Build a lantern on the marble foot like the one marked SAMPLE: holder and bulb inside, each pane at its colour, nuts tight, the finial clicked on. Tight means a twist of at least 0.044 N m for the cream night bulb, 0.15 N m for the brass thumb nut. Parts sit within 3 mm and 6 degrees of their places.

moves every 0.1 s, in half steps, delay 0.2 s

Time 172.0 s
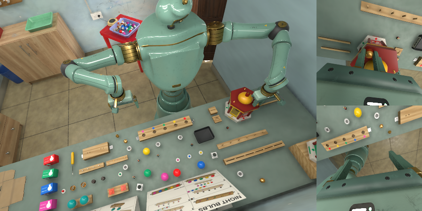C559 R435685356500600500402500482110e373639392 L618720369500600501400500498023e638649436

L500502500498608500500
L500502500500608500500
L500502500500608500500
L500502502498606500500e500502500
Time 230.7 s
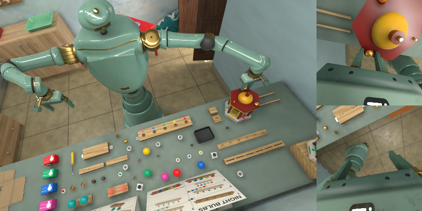C559 R341685364500600500401500490110e281639405 L610719399500600501406500467032e551657439

L500498500500392500500
L500500500500394500500
L500500502498394500500
L500498500498392500500
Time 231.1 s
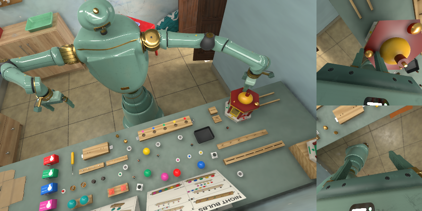C559 R341685364500600500401500490110e281639405 L610719398500600501469501405032e551657439

L500498500500392500500
L500500500500418500500
L500500502500462500500
hold
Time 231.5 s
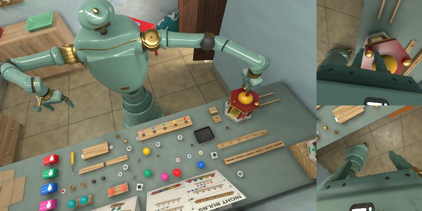C559 R341685364500600500401500490110e281639405 L610719398501600501543501410032e551657440

hold
hold
L500498500500500500468
hold
hold
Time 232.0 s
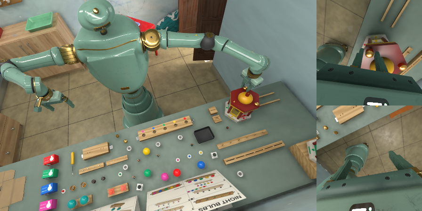C559 R341685364500600500401500490110e281639405 L610719399501600501546501411023e551657440

hold
L500500500500524500500
L500500500500568500500
L500500500500598500500
L500500500500606500500
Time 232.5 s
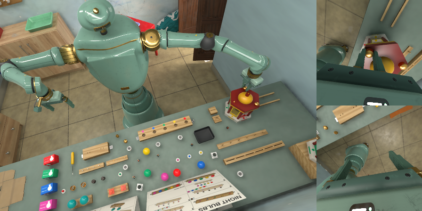C559 R341685364500600500401500490110e281639405 L610719399500600501533501406022e551657440

L500500500500608500500
L500500502500608500500
L500500502500608500500
L500500502500606500500
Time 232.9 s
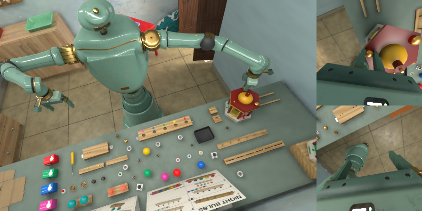C559 R341685364500600500401500490110e281639405 L610719398500600501454501411022e551657440

L500500500500606500500
L500500502500606500500
L500500502500606500500
L500500502500608498500
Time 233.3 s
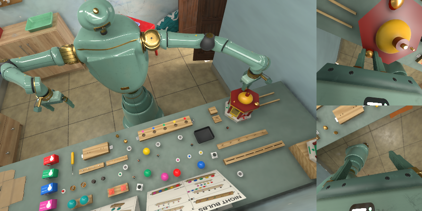C559 R341685364500600500401500490110e281639405 L610719398500600501404500473022e551658440

L500500502500608498500
L500500502500608498500
L500500500500608498500
L502500500500606500500
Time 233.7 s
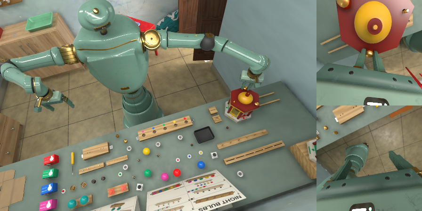C559 R341685364500600500401500490110e281639405 L610719398500600501415500553022e551658440

L502500502500606500500
L502500502500608498500
L502500500500608498500
L502500500500608498500e500494502
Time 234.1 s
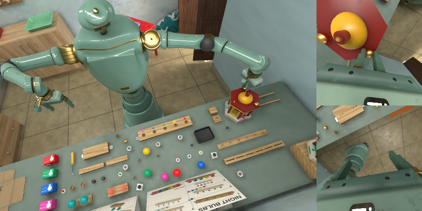C559 R341685364500600500401500490110e281639405 L610720398500600501480499598022e551658440

L502500500500608500500
L502500500500606500500
L502500500500582498500
L502500500500540498500
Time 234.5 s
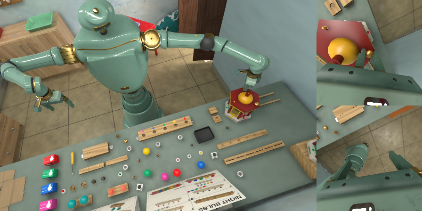C559 R341685364500600500401500490110e281639405 L610720399500600501551499586022e551658439

hold
hold
L500500500500498500510
hold
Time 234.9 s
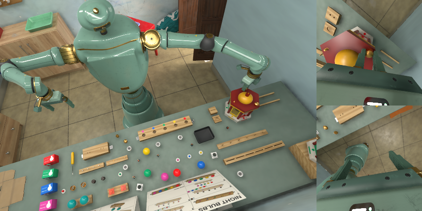C559 R341685364500600500401500490110e281639405 L610720399500600501579499561022e551658439

hold
hold
L500498502500492498500
L500498500500454500500
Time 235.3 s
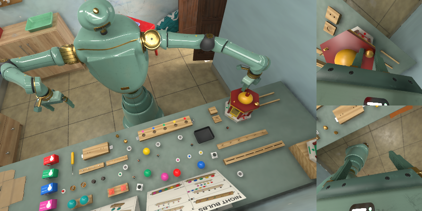C559 R341685364500600500401500490110e281639405 L610720398500600501579499562032e551658439

L500498500500414500500
L500500500500396500500
L500500502500394500500
L500500500498392500500
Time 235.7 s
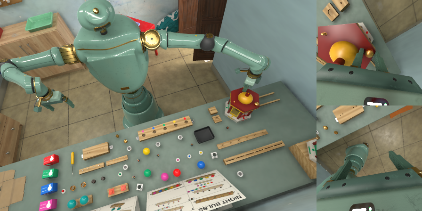C559 R341685364500600500401500490110e281639405 L610720398500600501544499590032e551658440

L500498500500392500500
L500498500500394500500
L500500500500392500500
L500500502500394502500
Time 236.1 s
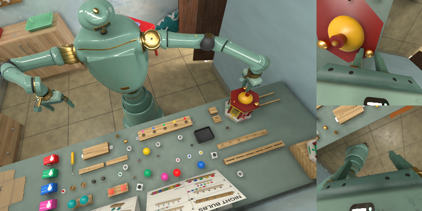C559 R341685364500600500401500490110e281639405 L610720398501600501455499589032e551658440

L498498500500394502500
L500498500500394500500
L500500502500392500500
L500500502500392500500
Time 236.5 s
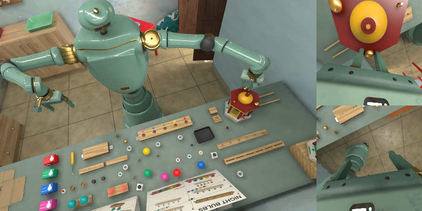C559 R341685364500600500401500490110e281639405 L610719398500600501404500528032e551658439

L500500502500392500500
L500500500500394500500
L500498500500392500500
L498498500500394502500
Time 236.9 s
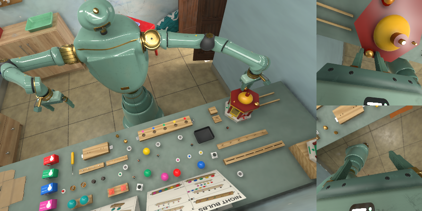C559 R341685364500600500401500490110e281639405 L610720399501600501410501457032e551658440

L500498502498392500500
L500500500500392500500
L500500500500394502500
L498500500498394500500
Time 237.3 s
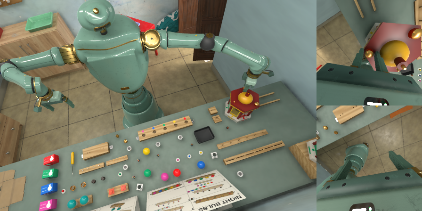C559 R341685364500600500401500490110e281639405 L610720399500600501480501402032e551658439

L500498502500400500500e501488504
L500498502500438500500
L500498500500478500500
hold
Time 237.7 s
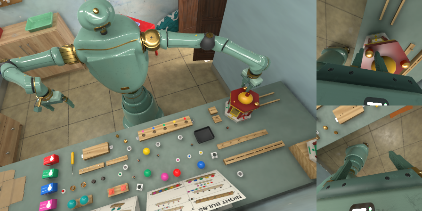C559 R341685364500600500401500490110e281639405 L610719398500600501545501411032e551657440

hold
L500498500498502500468
hold
L500498500500500500500
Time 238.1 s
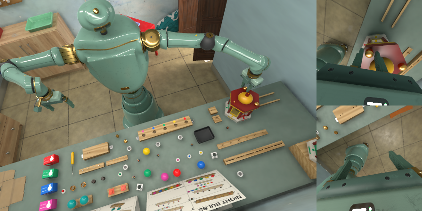C559 R341685364500600500401500490110e281639405 L610720399500600501546501411023e551656440

hold
L500498500500508500500
L500498500500546500500
L500498500500586500500
L500498500500604500500
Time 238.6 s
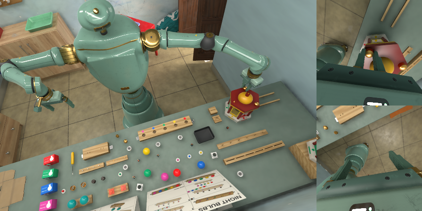C559 R341685364500600500401500490110e281639405 L610720399500600501540501408023e551657440

L500498500500608500500
L500498500500606500500
L500498500500608500500
L500498500500606498500
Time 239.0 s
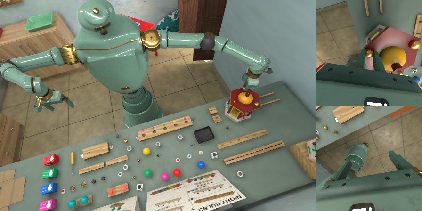C559 R341685364500600500401500490110e281639405 L610720398500600501463501407023e551657439

L500498500500608498500
L500498500500608500500
L500498500500608500500
L500498500500606498500
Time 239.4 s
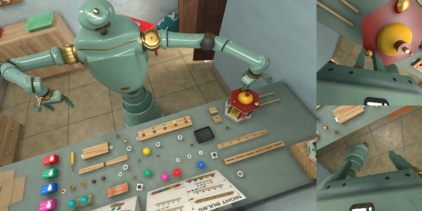C559 R341685364500600500401500490110e281639405 L610720398500600501411500454023e551657440

L500498500500608498500
L500498500500608498500
L500498500500608498500
L500498500500608500500
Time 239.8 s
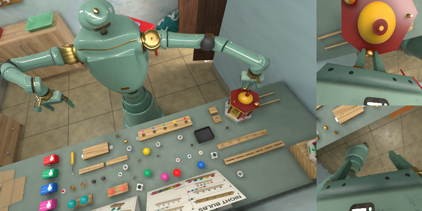C559 R341685364500600500401500490110e281639405 L610720398500600501406500534023e551658440

L500498500500608500500
L500498500500608500500
L500498500500610500500
L500498500500608498500
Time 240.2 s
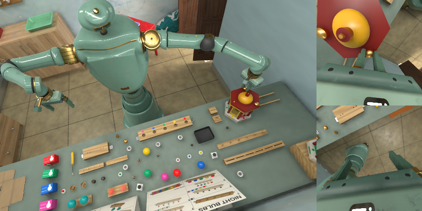C559 R341685364500600500401500490110e281639405 L610720398500600501470499595023e551658439

L500498500498610498500
L500498500500610500500
L500498502500600500500
L500498500500564500500
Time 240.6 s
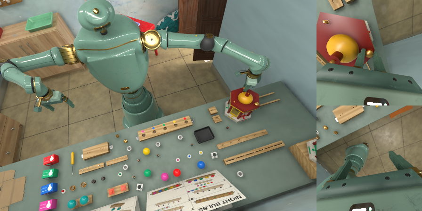C559 R341685364500600500401500490110e281639405 L610720398501600501550499587023e551659440

hold
hold
hold
L500498502500502500512
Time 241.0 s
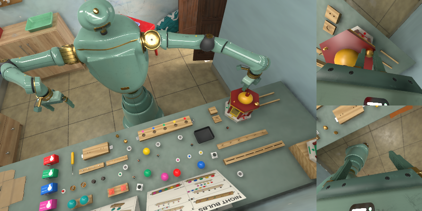C559 R341685364500600500401500490110e281639405 L610720398500600501578499562022e551659440

hold
hold
hold
L500500500500476500500
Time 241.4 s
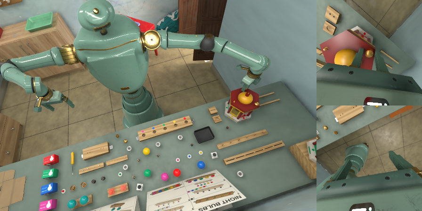C559 R341685364500600500401500490110e281639405 L610720398500600501579499562034e551659440

L500500500500432500500
L500498500500404500500
L500496502500394500500
L500498502500394500500
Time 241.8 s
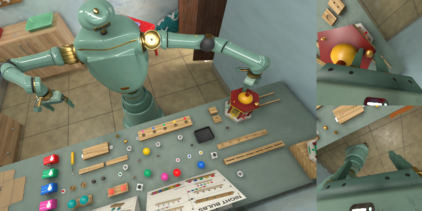C559 R341685364500600500401500490110e281639405 L610720398500600501545499589034e551659439

L500498500500394500500
L498498500498394500500
L498498500500394500500
L500496502500394502500
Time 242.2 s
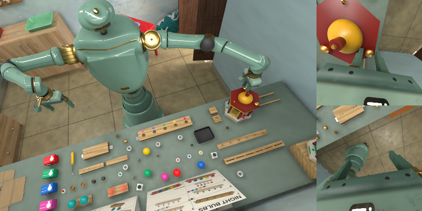C559 R341685364500600500401500490110e281639405 L610719398501600501466499594034e551658440

L500498500500394502500
L500498502500394500500
L498498500500394500500
L500498502500394500500
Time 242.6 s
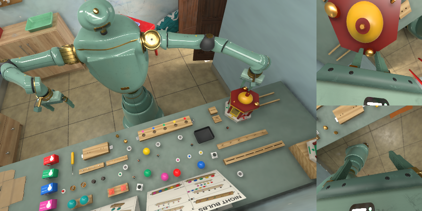C559 R341685364500600500401500490110e281639405 L610719398500600501408500540034e551658440

L500498500500396500500
L500498500500418500500
L498498500500462500500
hold
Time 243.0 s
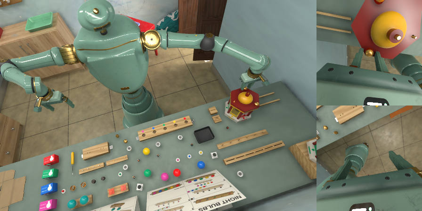C559 R341685364500600500401500490110e281639405 L610719399501600501406501467034e551658440

L500498500500500500500
L500500500
hold
L500482502500500500510
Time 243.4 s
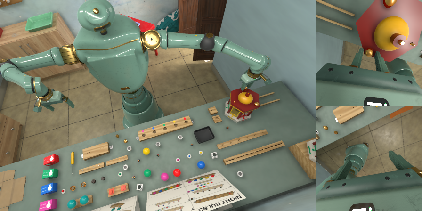C559 R341685364500600500401500490110e281639405 L610719398501600501407501463034e551658440

L500450502
L484436497
L459444489498504500500
L433466480500506500500
